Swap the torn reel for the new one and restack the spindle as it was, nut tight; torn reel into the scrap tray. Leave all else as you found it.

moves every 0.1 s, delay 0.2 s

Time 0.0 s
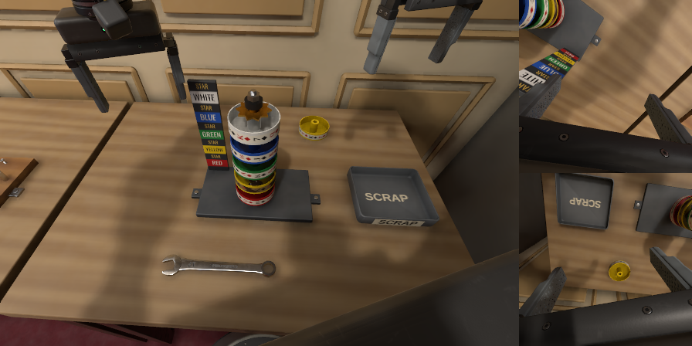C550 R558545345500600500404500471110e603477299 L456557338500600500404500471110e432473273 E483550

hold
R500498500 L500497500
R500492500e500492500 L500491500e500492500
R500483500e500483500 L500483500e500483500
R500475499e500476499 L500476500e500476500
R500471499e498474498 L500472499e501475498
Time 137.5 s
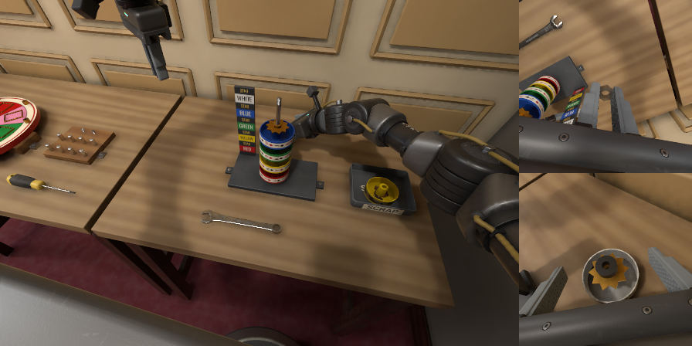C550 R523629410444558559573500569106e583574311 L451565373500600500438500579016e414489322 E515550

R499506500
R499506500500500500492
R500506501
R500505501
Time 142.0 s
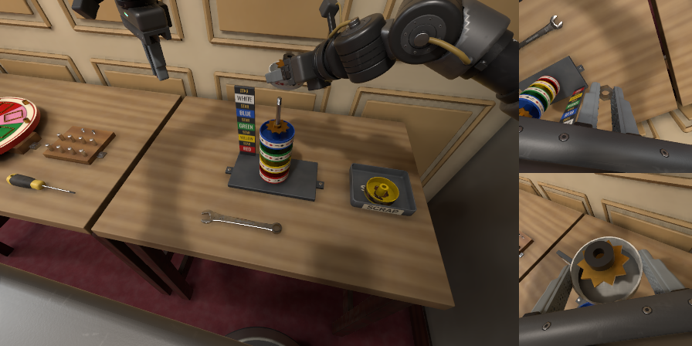C550 R516568382455554571585503552083e603543307 L451565373500600500438500579016e414489322 E515550

R490493466499503499500
R491497470499503498500
R495505482498502497500
R498510492498501496500
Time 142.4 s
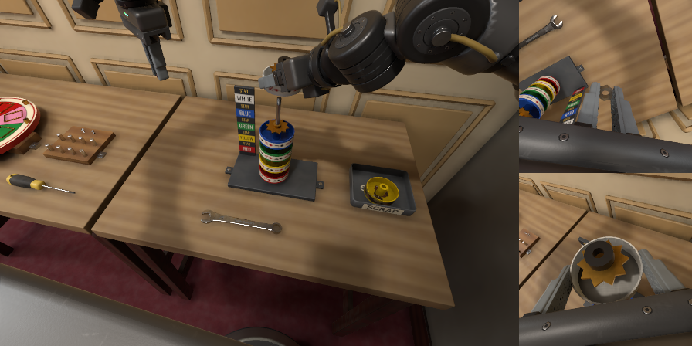C550 R512565368459555573588502548083e601537307 L451565373500600500438500579016e414489322 E515550

R500509499
hold
hold
R500500499
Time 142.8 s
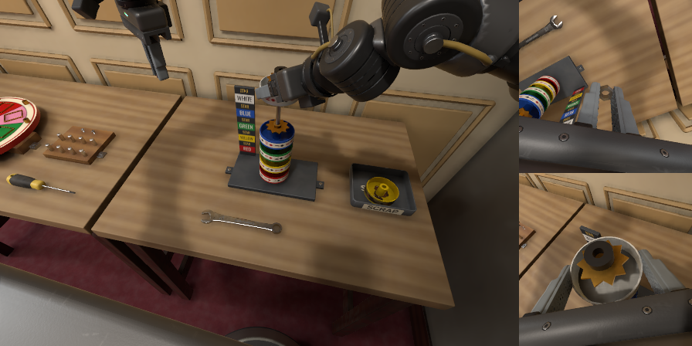C550 R512568367461558572588500547083e599536308 L451565373500600500438500579016e414489322 E515550

hold
R500501499501500499500
R500501499
R499503499502499498500
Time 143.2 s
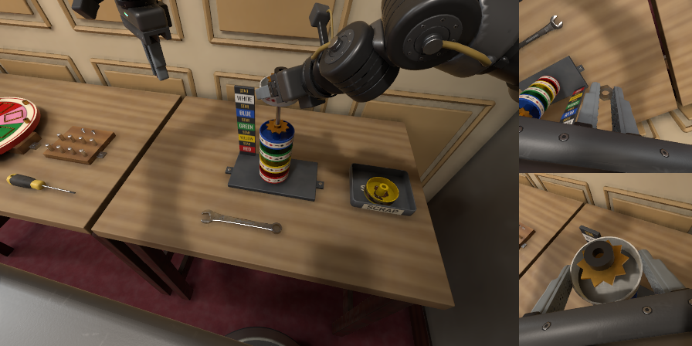C550 R512568367462558572588499547083e599536308 L451565373500600500438500579016e414489322 E515550

R499503499502499498500
R500504499
R500504499
R500505499
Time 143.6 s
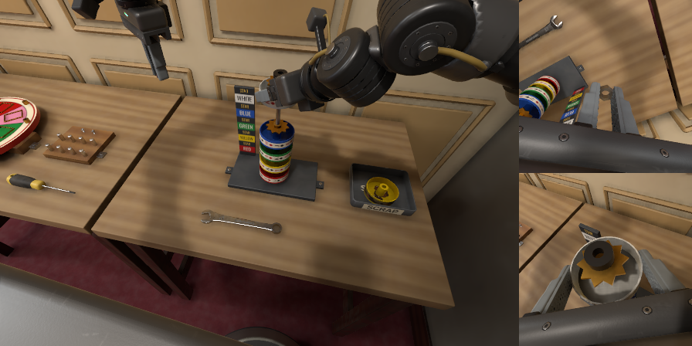C550 R512570367462557573588497548083e599537308 L451565373500600500438500579016e414489322 E515550

R499505499
R499505499
R499505499
R499505499
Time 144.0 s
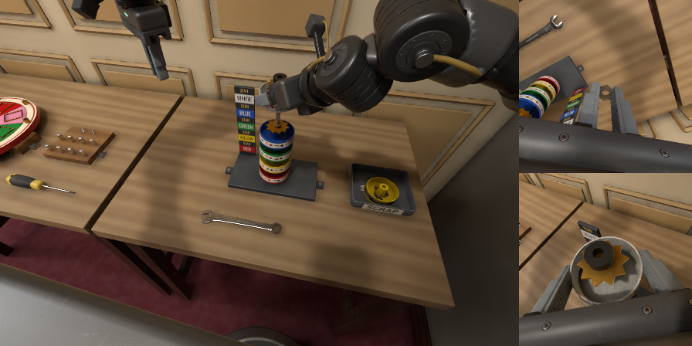C550 R512572366462557573588497548083e598538308 L451565373500600500438500579016e414489322 E515550

R499504499500500500500
R499504499
R499504499
hold
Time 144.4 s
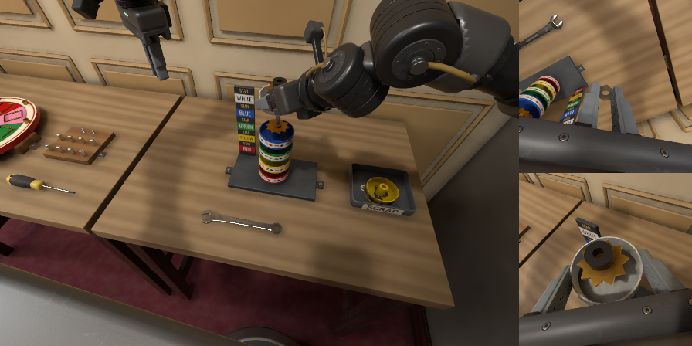C550 R512574367463557573588496548083e598540309 L451565373500600500438500579016e414489322 E515550

hold
hold
R499502499
R499505499
R499509499
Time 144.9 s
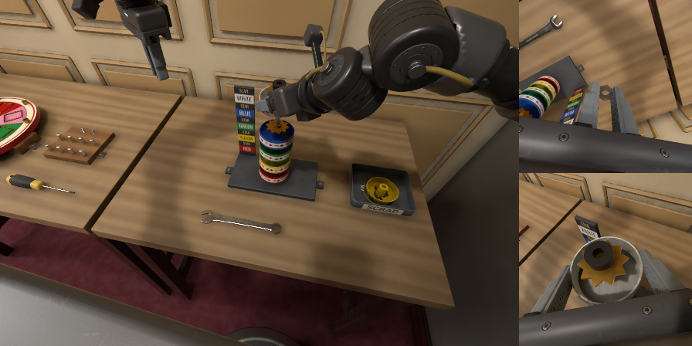C550 R512575367463557573588497548083e598541309 L451565373500600500438500579016e414489322 E515550

R499511499
R499513499499500501500
R499514499
R499515499499500502500
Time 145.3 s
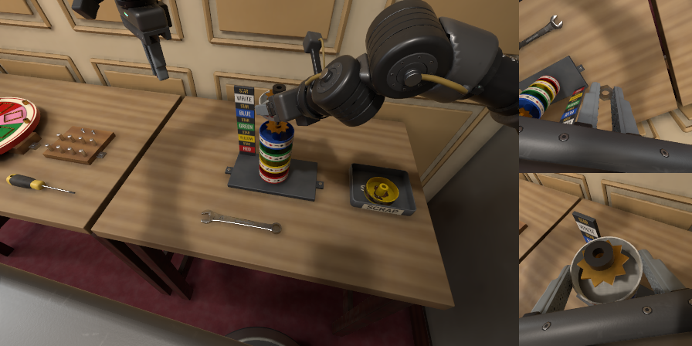C550 R512579367462557573588497548083e599544309 L451565373500600500438500579016e414489322 E515550

R499515499
R500514499
R500511500500499501500
hold
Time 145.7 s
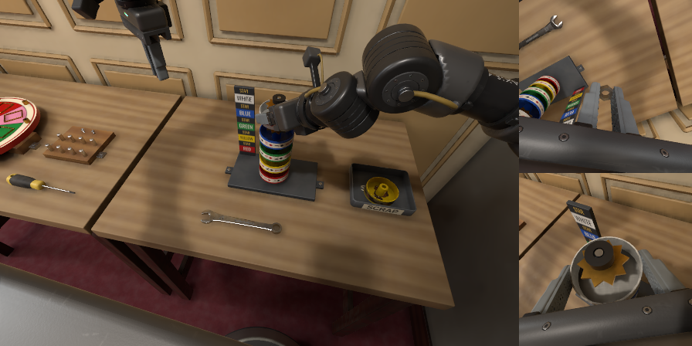C550 R512585366461557572588499548083e600550309 L451565373500600500438500579016e414489322 E515550

R501502500
hold
hold
hold
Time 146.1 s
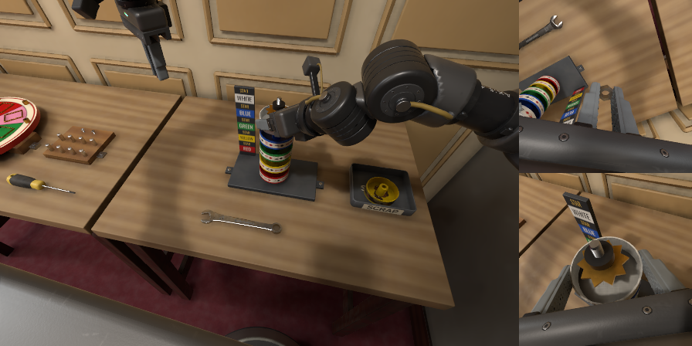C550 R512587367460557572588500548083e601552308 L451565373500600500438500579016e414489322 E515550

R500500500500501500510
hold
hold
hold
R501499497
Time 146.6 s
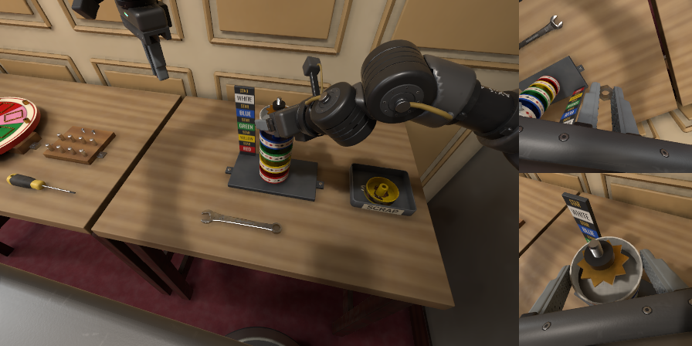C550 R512587367461557572588500548093e601552308 L451565373500600500438500579016e414489322 E515550

R504498493
R509496485500500500510 L503499499
R514493476 L509499498500498500500
R521492471500500500506 L519498497500496500500
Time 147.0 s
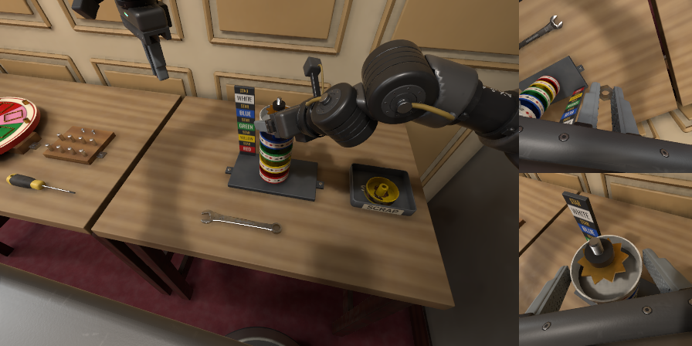C550 R513587365461557572588500548100e603551308 L451565373500600500438500579016e415489322 E515550

R529491472 L531497496500493500500
R538492479 L543497495500490500500
R547493486 L553496494500488500500e534498507
R553494492 L557496493500488499500e539496505
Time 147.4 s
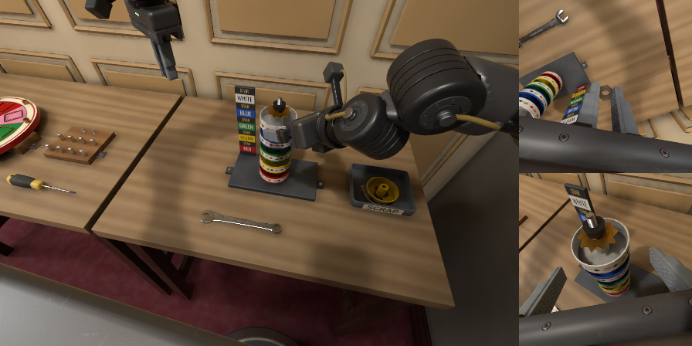C550 R524583353461557573588500548109e613547303 L463564372500600500431500573016e422489325 E515550

R556494495 L559495492500487499500e544493500
R556494497 L558496492500487499500e546495499
R556494497 L558495492500487500500
R553494497 L557496493500487500500
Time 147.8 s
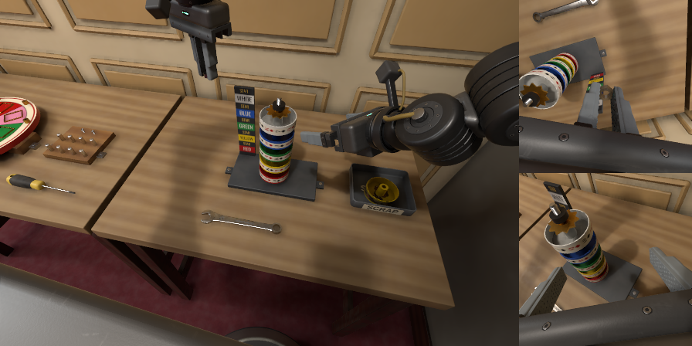C550 R545581351461557572588500548109e632549288 L485562369500600500420500559016e439487325 E515550

R547495498 L556496493500488500500
R535497499 L548499494501489499500
R523497499 L537504495501492499500
R512498499 L522509497500495499500
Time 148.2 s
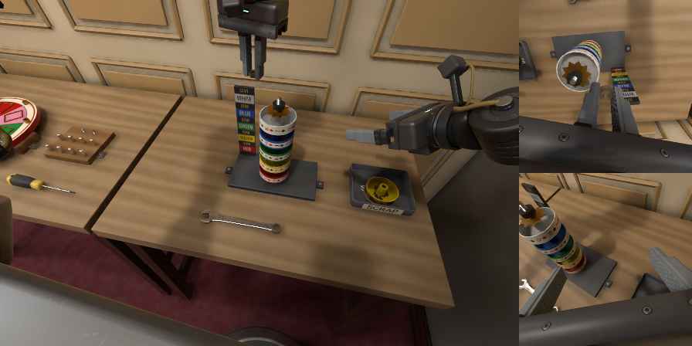C550 R563579350461557572588500548109e645552272 L505561366500600500412500547016e458489325 E515550

L509512499
L501510500500499500500
L499506500
hold
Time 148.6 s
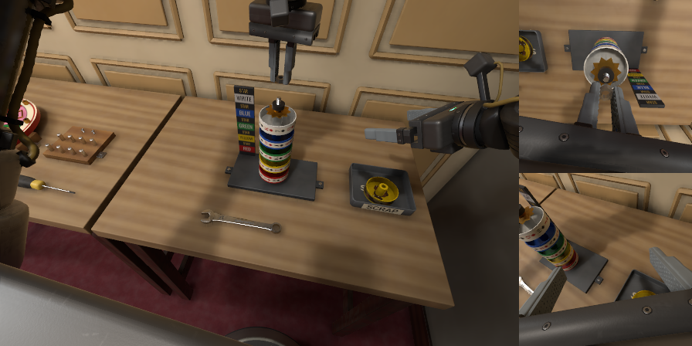C550 R568578350461557572588500548109e647552270 L513565365500600500409500541016e462492326 E515550

hold
hold
hold
L499501501
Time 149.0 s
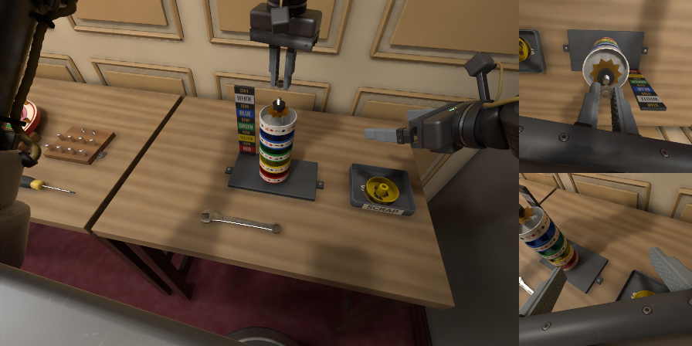C550 R568578350461557572588500548109e647552270 L513565365500600500409500540016e462492326 E515550

L499503500
L499505500
L499506499
L499506500
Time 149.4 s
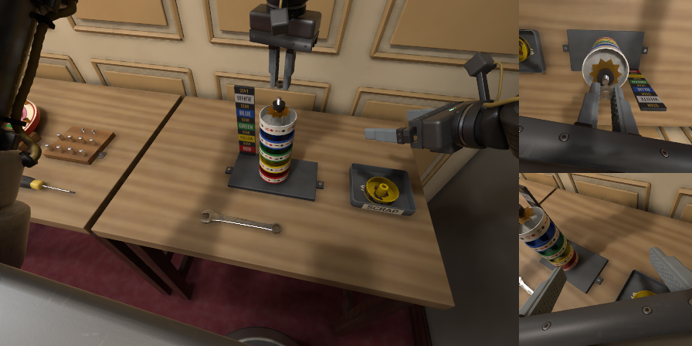C550 R568578350461557572588500548109e647552270 L513566365500600500409500540016e462493327 E515550

L499506500
L500506500
L500505500
L500505500e499500501
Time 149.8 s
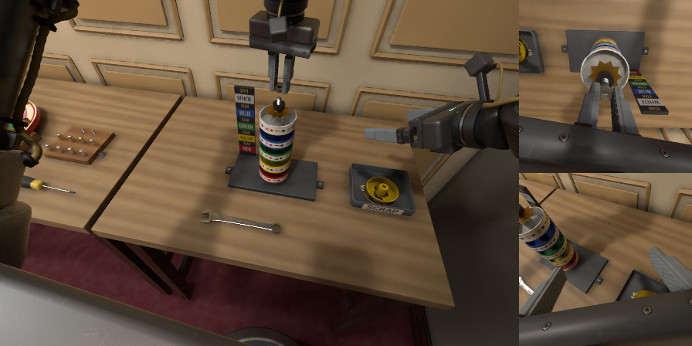C550 R568578350461557572588500548109e647552270 L513569365500600500409500541016e461494328 E515550

L500505500e498500501
L500506499e498501501
L500506500
L500506500
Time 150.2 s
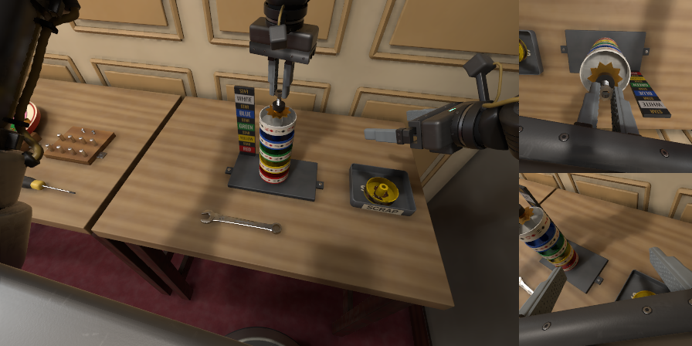C550 R568578350461557572588500548109e647552270 L513571365500600500409500541016e461495329 E515550

L500505500
L500504499
L500503500
L500503500
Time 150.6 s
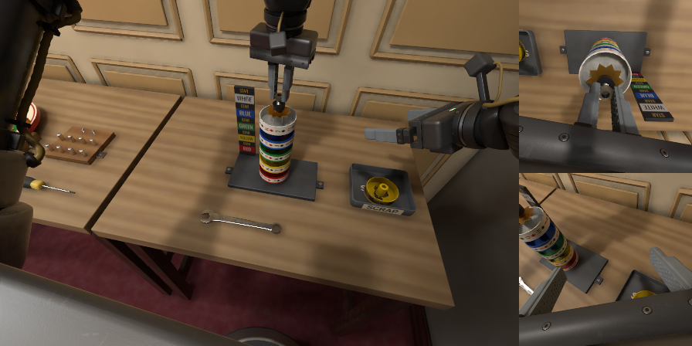C550 R568578350461557572588500548109e647552270 L513573365500600500409500540016e460496329 E515550

hold
L499501500
hold
hold
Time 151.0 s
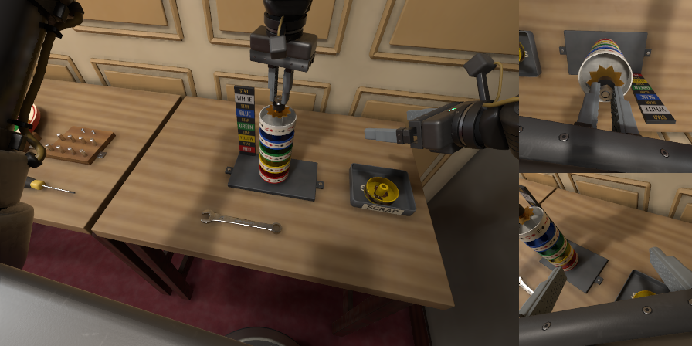C550 R568578350461557572588500548109e647552270 L513574365500600500409500541016e460496330 E515550

L500500500500523500500
L500500500500546500500
L500500500500559500500e502488490
L500500500500560500500
L500500500500561500500
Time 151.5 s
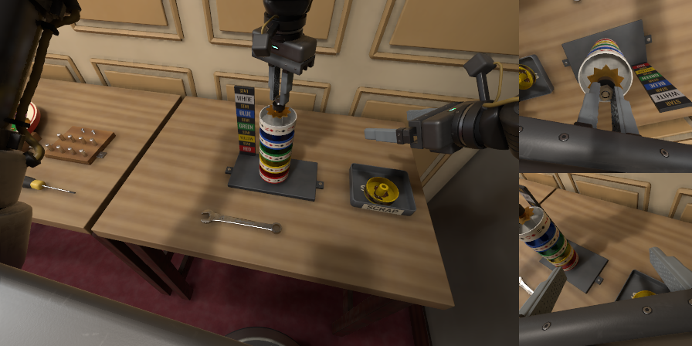C550 R568578350461557572588500548109e647552270 L513574365500600500439500580016e461494328 E515550

L499500500500560500500e501496496
L499500500500560500500e500499499
R500500500 L499500500500560500500e499501501
L500500500500560500500e500501501
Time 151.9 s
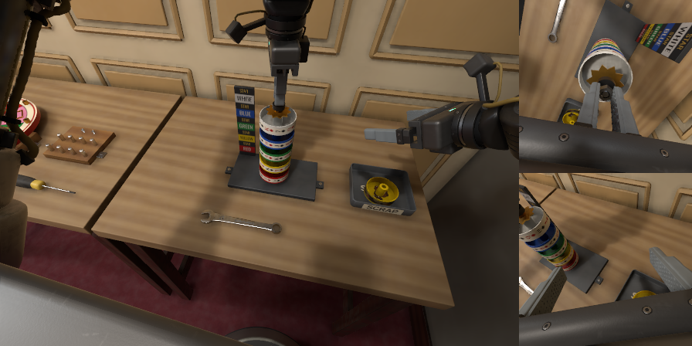C550 R568578350461557572588500548109e647552270 L513574365500600500519500598016e461491326 E515550

L500500500500561500500
L500500500500561500500e501499499
L499500500500561500500e500501501
L499500500500560500500e499502502
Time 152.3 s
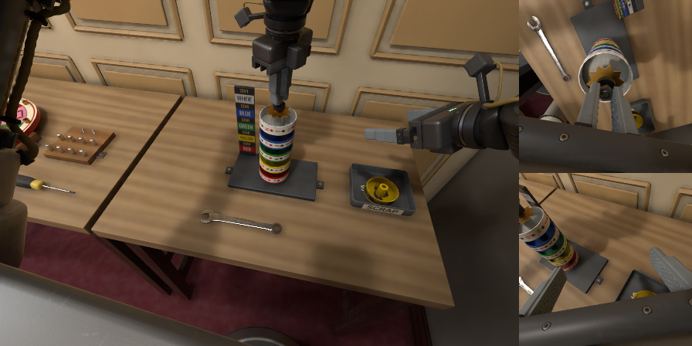C550 R568578350461557572588500548109e647552270 L513574365500600500586500552016e462491325 E515550

L499500500500560500500e500500500
L499500500500561500500e501500500
L499500500500560500500e501500500
L499500500500560500500e500501501
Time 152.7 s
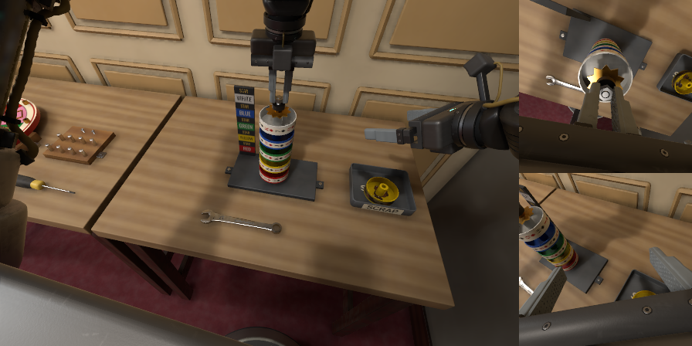C550 R568578350461557572588500548109e647552270 L513574365500600500596500471016e461491326 E515550

L499500500500561500500e501500500
L499500500500561500500e501500500
L499500500500561500500e500500500
L499500500500561500500e500500501
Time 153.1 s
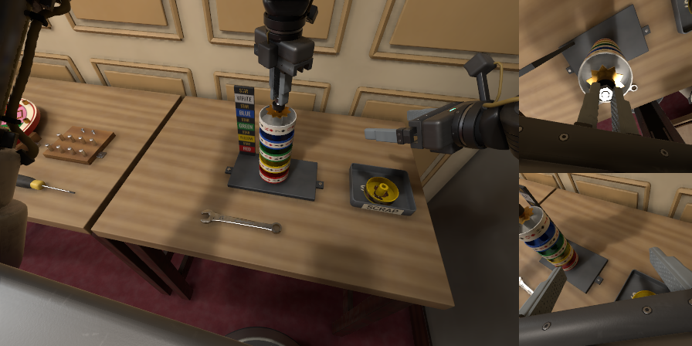C550 R568578350461557572588500548109e647552270 L513574365500600500543500410016e461491326 E515550

L499500500500561500500e501498499
L499500500500560500500e501499499
L499500500500560500500e500500499
L499500500500561500500
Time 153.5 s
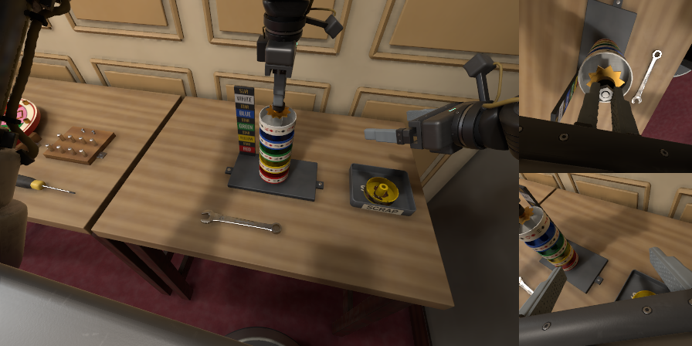C550 R568578350461557572588500548109e647552270 L513575365500600500452500412016e461491326 E515550

L499500500500557500500e502495495
L499500500500540500500
L499500500500521500500
hold
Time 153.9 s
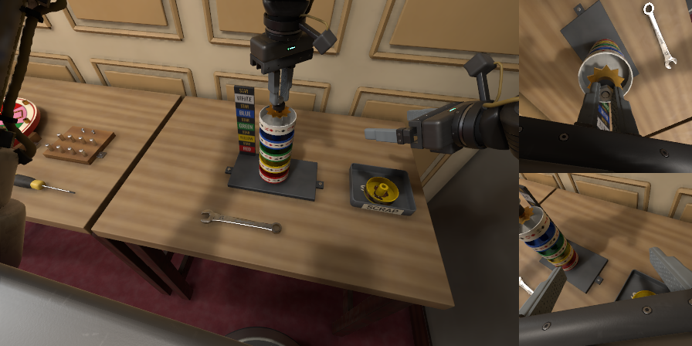C550 R568578350461557572588500548109e647552270 L513575365500600500408500460016e462490324 E515550

hold
L499500500500500500500
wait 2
L499500500500500500510
L499500500500500500509
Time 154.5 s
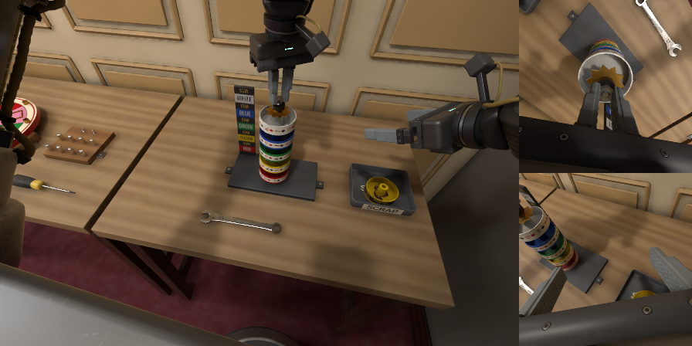C550 R568578350461557572588500548109e647552270 L513575365500600500407500464016e462489324 E515550

hold
L500500500
L501500500500488500500
L501500500500465500500
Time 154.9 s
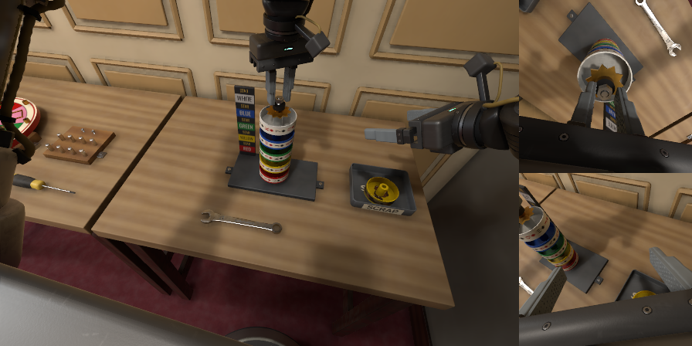C550 R568578350461557572588500548109e647552269 L513575365500600500407500464025e462489324 E515550

L500500500500447500500
L500500500500440500500
L500500500500440500500
L500500500500440500500
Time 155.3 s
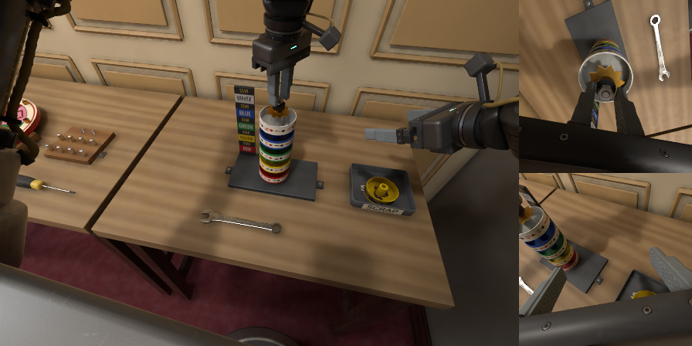C550 R568578350461557572588500548109e647552269 L513575365500600500444500417025e461493327 E515550

L500500499500440500500
L500500500500439501500e500505504
L500500500500439501500e502500500
L500500500500440500500e501499499
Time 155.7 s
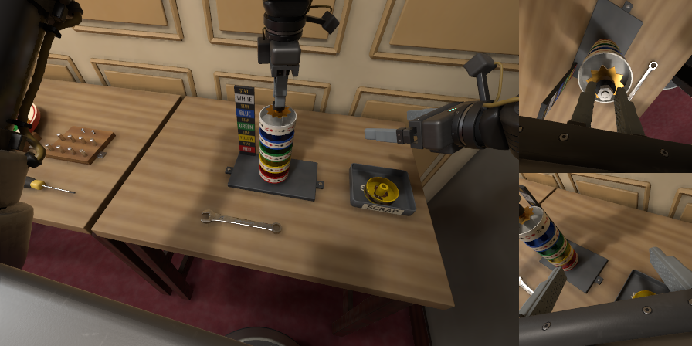C550 R568578350461557572588500548109e647552269 L513575365500600500525500403025e460497330 E515550

L500500499500440500500e499500500
L499499500500439500500e500499499
L499499500500439500500e500498499
L500500500500439500500e500500500
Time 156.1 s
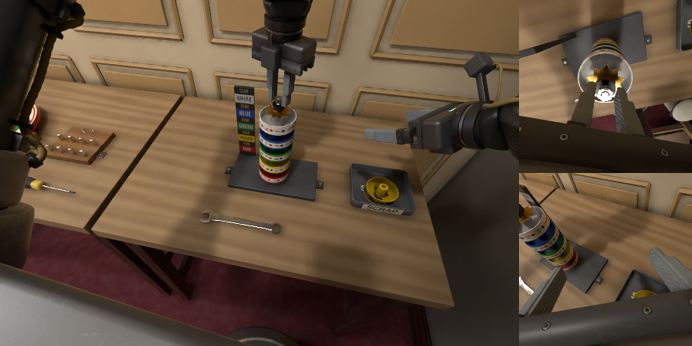C550 R568578350461557572588500548109e647552269 L513575365500600500588500453025e460497330 E515550

L500500500500440500500e500500500
L500500500500439500500e500500500
L500500500500440500500e500501501
L500499499500440500500e500500500
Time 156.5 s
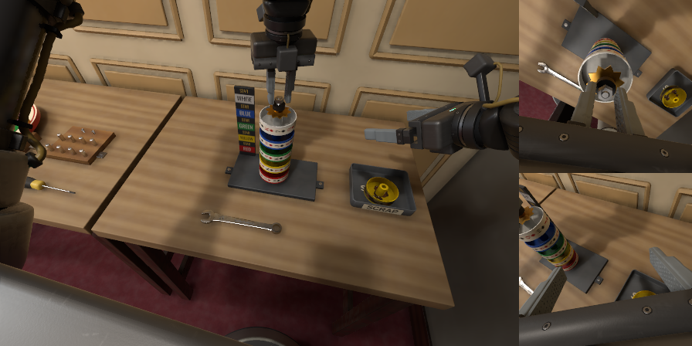C550 R568578350461557572588500548109e647552270 L513575365500600500594500535025e460496330 E515550

L499500500500440500500e501500500
L499500500500439501500e500500500
L500500500500439500500e501500501
L500500500500440500500e500500500
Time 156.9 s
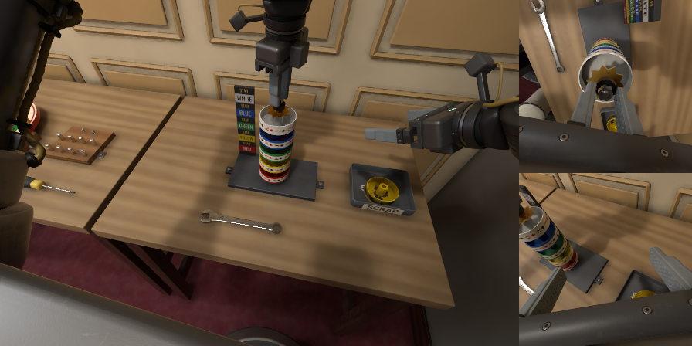C550 R568578350461557572588500548109e647552270 L513575365500600500537500593025e460496330 E515550

L500500500500440500500e500501500
L500500500500440500500e500500500
L500500499500445500500
L500500499500456500500e500499499
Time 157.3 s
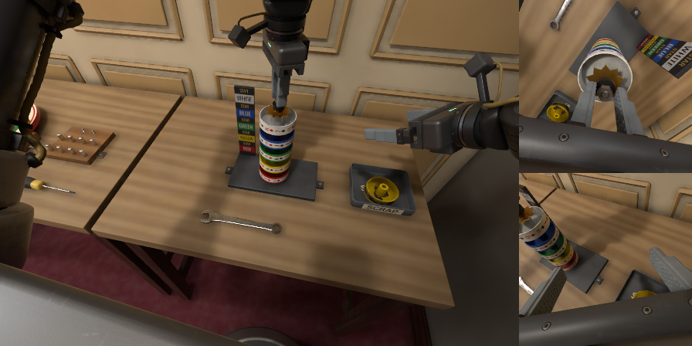C550 R568578350461557572588500548109e647552269 L513575365500600500448500585025e460497330 E515550

L500500500500472500475
L500499500500487500500
hold
hold
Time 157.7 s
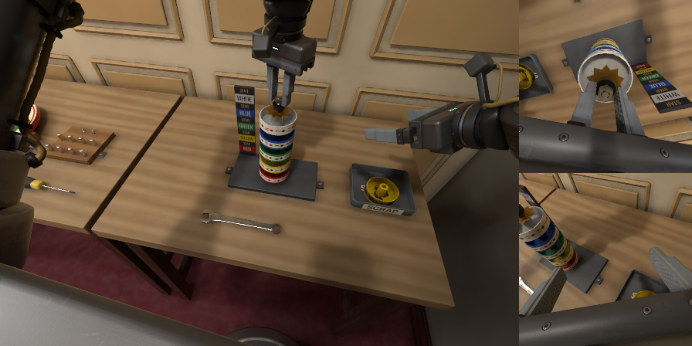C550 R568578350461557572588500548109e647552270 L513575365500600500422500563018e460497330 E515550

hold
hold
L500500500500512500500e500495497
L500500500500535500500
L500500500500553500500
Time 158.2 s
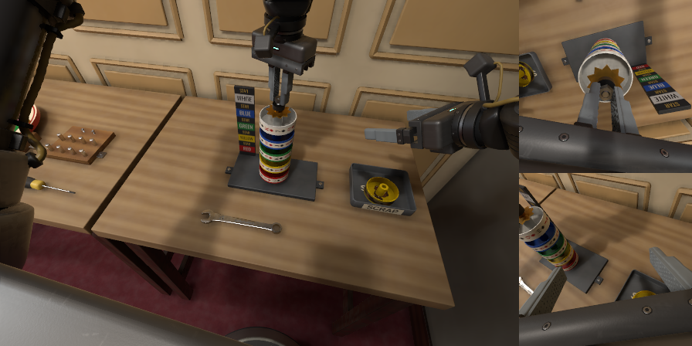C550 R568578350461557572588500548109e647552269 L513575365500600500425500567016e460496330 E515550

L500500500500560500500e503489489
L499500500500560500500
L499500500500560500500e501496496
L499500500500560500500e500500501
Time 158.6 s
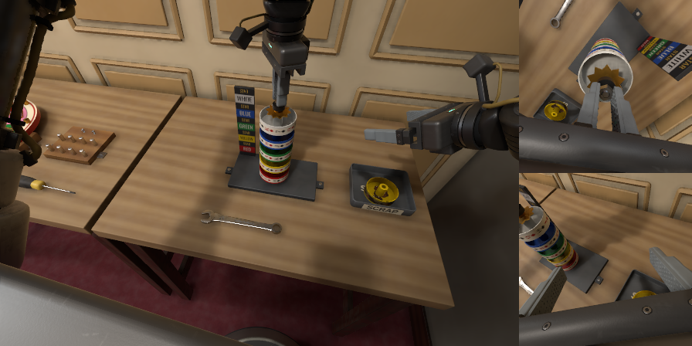C550 R568578350461557572588500548109e647552270 L513575365500600500493500600016e462492326 E515550

L499500500500560500500e500501502
L500500500500560500500e501501501
L500500500500561500500e501501500
L500500500500561500500e501499499
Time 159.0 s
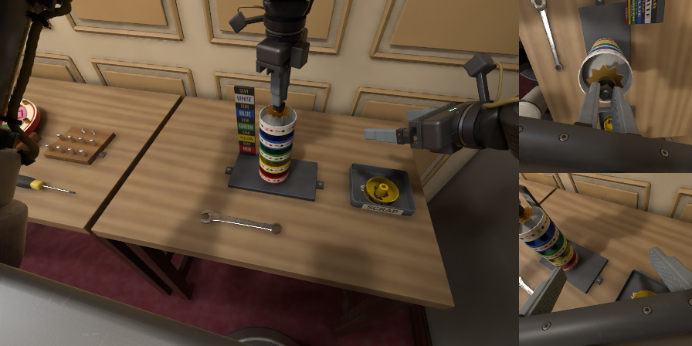C550 R568578350461557572588500548109e647552270 L513575365500600500569500573016e461492326 E515550

L500500500500560500500e501499499
L500500500500561500500e501499499
L500500500500560500500e501499499
L500500500500561500500e501500500
